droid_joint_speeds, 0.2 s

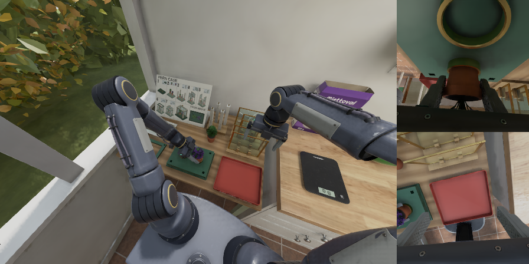R joints -27 30 6 86 -20 76 40, 444 -34 283, 0 0 -100, 0 -100 0, 110. L joints 37 34 5 119 35 41 -145, 364 214 68, 11 -70 -70, 99 15 1, 55. Torso joints 531. Base. Camera 40 38 740, 56 30 -77, 48 -88 0

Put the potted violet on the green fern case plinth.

[0.00, 0.00, 0.00, 0.00, 0.00, 0.00, 0.00, 0.00, 0.01, 0.02, 0.00, 0.00, 0.01, -0.01, -0.02, 0.39, 0.000, 0.000, 0.000, 0.00]
